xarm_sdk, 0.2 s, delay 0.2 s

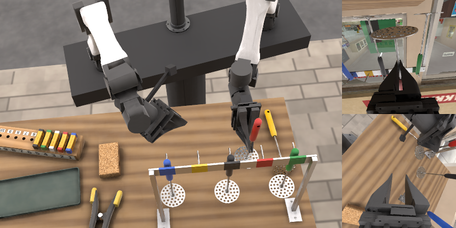R 467 -125 219, 16 53 -83, 89 28 35, 32. L 590 34 180, 99 -15 5, 15 99 -4, 4. Camera 1116 -246 1228, -55 8 -83, 26 96 -8
right.set_servo_cartesian([466.9, -124.9, 219.5, 157.2, -25.2, 117.5])
right.set_gripper_position(364)
left.set_servo_cartesian([590.3, 34.3, 179.8, -38.5, 86.2, -47.3])
left.set_gripper_position(43)

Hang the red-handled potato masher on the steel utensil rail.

right.set_servo_cartesian([474.3, -104.1, 226.9, 154.4, -22.0, 119.6])
left.set_servo_cartesian([612.5, 42.7, 156.8, 14.7, 88.4, 4.1])
left.set_gripper_position(0)
